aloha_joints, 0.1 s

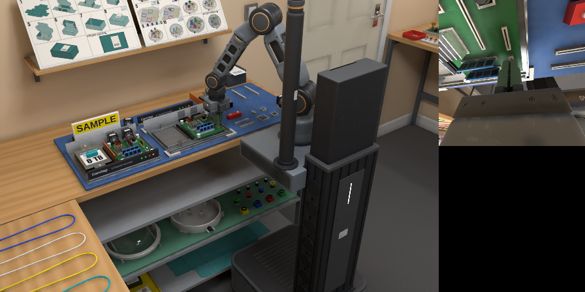R joints -28 22 126 0 32 29, 378 168 922, 0 0 -100, -1 -100 0, 2. Torso joints 536. Base. Camera -1029 1065 1810, 72 -46 -52, -55 -83 -2
[-0.487, 0.386, 2.197, -0.005, 0.559, 0.505, 0.02, 0.536, 0.000, 0.000, 0.000]

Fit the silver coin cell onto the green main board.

[-0.488, 0.394, 2.200, -0.005, 0.549, 0.506, 0.00, 0.536, 0.000, 0.000, 0.000]
